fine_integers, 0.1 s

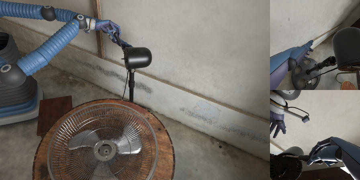R 990 -419 956, 58 -53 -62, 81 38 44, 17, tips 15 27 145, 24 55 142, 7 61 143, -9 36 58. L 1046 -358 763, -11 -87 -49, -88 -15 45, 5, tips 62 -120 84, 26 -137 132, -5 -143 138, -21 -132 135. Camera 765 -1476 1616, 23 65 -73, 96 -29 5
99008,-41945,95591,13809,17593,-835,1659,1454,2682,14459,2351,5548,14161,694,6134,14251,-893,3600,5778,104596,-35776,76307,17893,-11566,5445,488,6192,-12002,8367,2637,-13653,13242,-533,-14327,13803,-2064,-13217,13518

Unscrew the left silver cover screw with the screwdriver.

99047,-42000,95476,13801,17569,-836,180,1689,5285,14230,2151,4693,13899,599,4421,13364,-892,3607,5779,104599,-35789,76298,17893,-11567,5446,508,6155,-12075,8355,2634,-13657,13238,-493,-14287,13849,-2084,-13279,13545
